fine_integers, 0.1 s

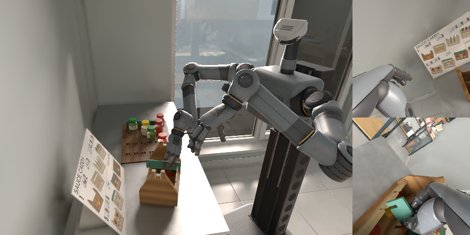R 573 -98 113, 32 -15 -94, 46 89 1, 1, tips 17 38 123, 24 56 125, 6 55 125, -14 43 56. L 568 188 398, 0 0 -100, -100 0 0, 96, tips 17 13 122, 29 -106 123, 6 -107 125, -18 -107 121. Camera 947 724 811, -39 -80 -45, -90 43 2
57327,-9827,11273,6551,27094,-1095,67,1666,3810,12341,2426,5570,12472,560,5484,12486,-1353,4254,5633,56847,18776,39778,22210,-22211,-7,9600,1685,1264,12196,2906,-10601,12348,560,-10693,12458,-1799,-10700,12100

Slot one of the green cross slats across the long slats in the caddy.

57375,-9815,11168,6368,27094,-773,0,1876,5343,11763,2329,4690,12150,560,4767,12057,-1334,4217,5704,56833,18774,39791,22213,-22213,-6,9600,1684,1264,12196,2906,-10599,12348,560,-10691,12459,-1799,-10702,12099
